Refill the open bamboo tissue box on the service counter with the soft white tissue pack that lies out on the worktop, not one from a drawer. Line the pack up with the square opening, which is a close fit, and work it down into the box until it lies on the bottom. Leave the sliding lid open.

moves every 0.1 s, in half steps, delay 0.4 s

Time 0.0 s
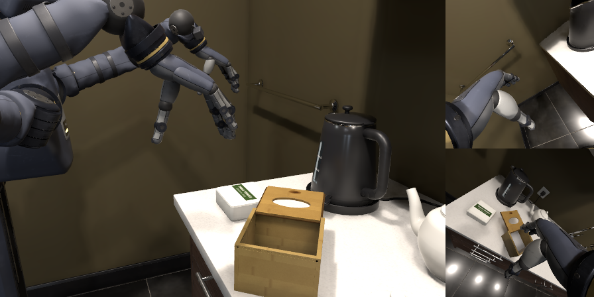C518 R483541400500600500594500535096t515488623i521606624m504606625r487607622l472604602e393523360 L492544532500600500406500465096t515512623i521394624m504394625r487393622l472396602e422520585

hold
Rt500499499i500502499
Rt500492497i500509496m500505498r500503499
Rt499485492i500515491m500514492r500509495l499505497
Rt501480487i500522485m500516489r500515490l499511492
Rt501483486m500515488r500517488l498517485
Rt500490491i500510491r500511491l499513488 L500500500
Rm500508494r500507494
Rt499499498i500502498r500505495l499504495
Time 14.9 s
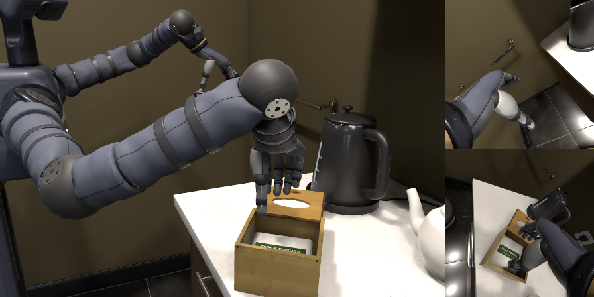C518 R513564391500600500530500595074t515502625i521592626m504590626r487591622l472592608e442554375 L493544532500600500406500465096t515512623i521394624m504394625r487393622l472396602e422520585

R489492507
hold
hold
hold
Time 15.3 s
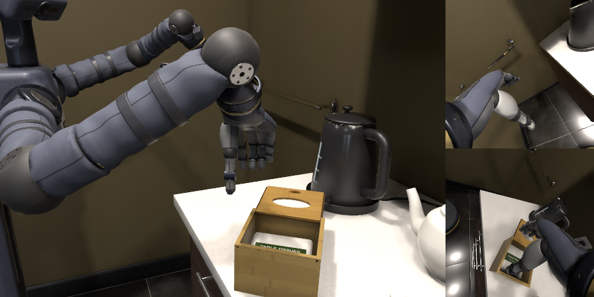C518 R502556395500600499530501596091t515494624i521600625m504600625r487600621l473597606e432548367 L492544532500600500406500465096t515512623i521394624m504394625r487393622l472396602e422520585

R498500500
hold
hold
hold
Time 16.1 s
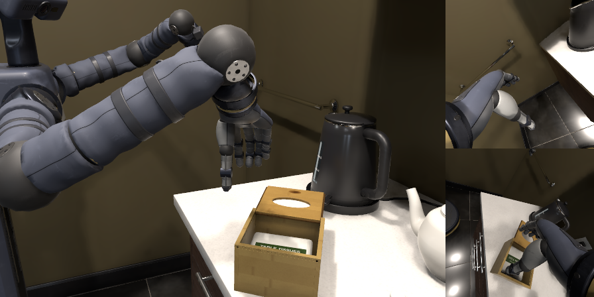C518 R501556395500600500530500596091t515494624i521600625m504600625r487600621l473597606e430546366 L492544532500600500406500465096t515512623i521394624m504394625r487393622l472396602e422520585

hold
hold
hold
hold
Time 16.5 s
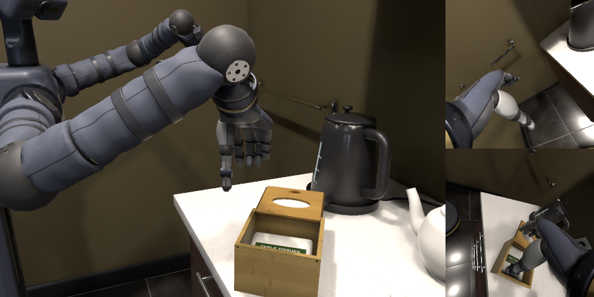C518 R501556395500600500530500596091t515494624i521600625m504600625r487600621l473597606e430546366 L492544532500600500406500465096t515512623i521394624m504394625r487393622l472396602e422520585

hold
hold
hold
hold
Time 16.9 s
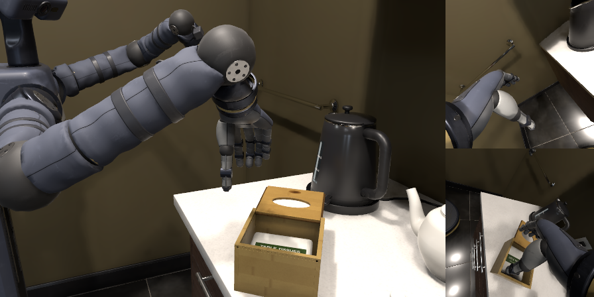C518 R501556395500600500530500596091t515494624i521600625m504600625r487600621l473597606e430546366 L492544532500600500406500465096t515512623i521394624m504394625r487393622l472396602e422520585

done
